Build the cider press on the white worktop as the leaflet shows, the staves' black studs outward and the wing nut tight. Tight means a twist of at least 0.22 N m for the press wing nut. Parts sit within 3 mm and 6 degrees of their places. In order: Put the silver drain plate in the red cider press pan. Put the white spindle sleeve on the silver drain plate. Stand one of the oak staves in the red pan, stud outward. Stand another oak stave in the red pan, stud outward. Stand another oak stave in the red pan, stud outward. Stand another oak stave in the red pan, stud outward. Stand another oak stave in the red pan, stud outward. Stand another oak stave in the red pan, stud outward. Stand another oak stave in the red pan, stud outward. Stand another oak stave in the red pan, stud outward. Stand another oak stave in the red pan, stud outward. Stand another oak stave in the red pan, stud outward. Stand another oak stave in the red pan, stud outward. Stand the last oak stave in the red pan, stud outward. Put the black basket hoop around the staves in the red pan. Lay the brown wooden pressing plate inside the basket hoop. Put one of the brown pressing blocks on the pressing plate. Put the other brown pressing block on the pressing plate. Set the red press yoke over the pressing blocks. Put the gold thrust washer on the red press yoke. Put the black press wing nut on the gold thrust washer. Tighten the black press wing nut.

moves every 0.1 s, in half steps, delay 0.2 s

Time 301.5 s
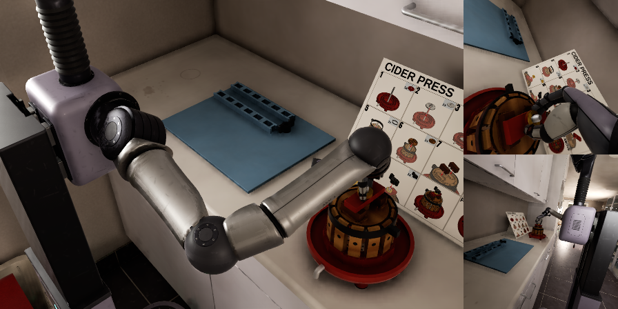C539 R556674430504600500536499593026t512514605i520551606m506554605r491536547e485652379

Rt501492500i500513500
Rt501492500i499509500r500499504
Ri499502499r500499504
R498498502t501496499r500499504
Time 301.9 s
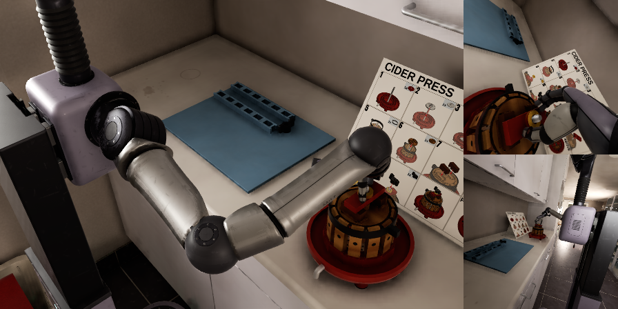C539 R556675430504600500536499593044t512509605i520566606m506564605r491535551e485652379

R498480506500502500500t501504500r500499504
R496462514500508500500t500507500i500498500m499499500
R490456532500516500500t500512500i500496500m499496499r500500499
R484468550500526500500m500497499r500500497
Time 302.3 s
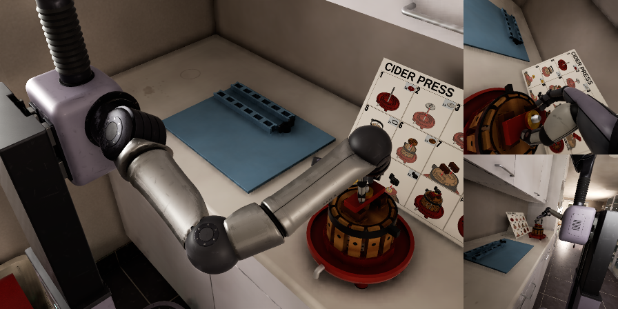C539 R556672431504600500537499593043t513509604i520565605m506565605r491534555e485652379

R480488570500536500500t500501500i500502500m500502500r500500501
R477504580500542500500t500497500r500500502
R475518588500546500500
R475524588502548500500
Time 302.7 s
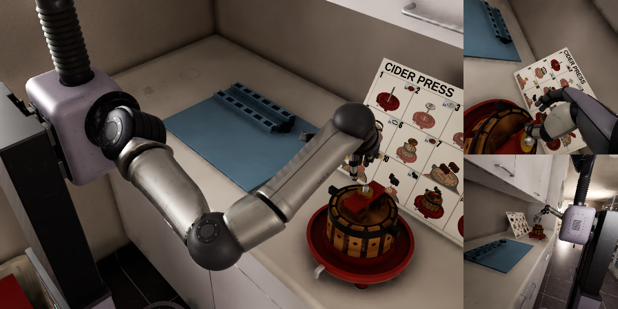C539 R553669441503600499554500584037t513515604i520564605m505565605r491534555e486650379

R473526590502548500500
R473526590502548500500t500499500
R473528590502548502500
R475528588502548502500
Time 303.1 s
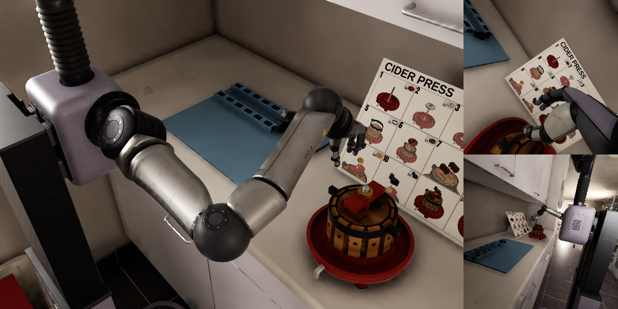C539 R549673456503600498576500565040t513513604i520566605m505566605r491534556e490646381

R475528588502548500500
R475528588502548500500i500501500m500501500
R475528590502548500500
R473528588502548500500
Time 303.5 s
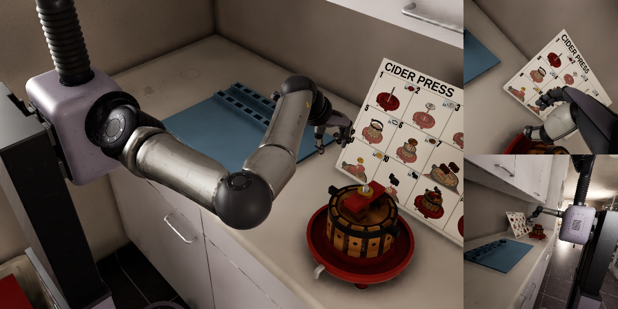C539 R545678472501600498592500540041t513512604i520566605m505566605r491534556e500635391

R473526588502548500500
R475526588502548500500
R475526588502548500500
R475526590502548500500
